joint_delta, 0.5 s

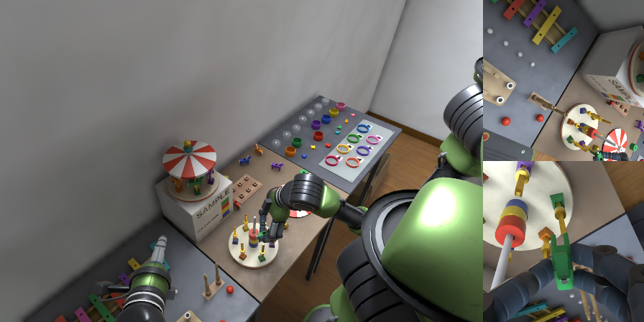R joints -43 -1 128 -29 -98 -111, 401 43 159, 9 32 -94, -87 48 8, 9, tips 0 -14 145, 12 12 146, -12 13 146. L joints 51 12 135 86 -107 130, 437 369 337, 52 -27 -81, 44 -73 52, 126, tips 0 75 145, 12 -74 147, -12 -74 147. Torso joints 584. Base. Camera 123 457 934, 48 -53 -70, -75 -67 0

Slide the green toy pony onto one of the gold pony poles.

R483500489500529477491t500510496i500490496m500491497 B500500500
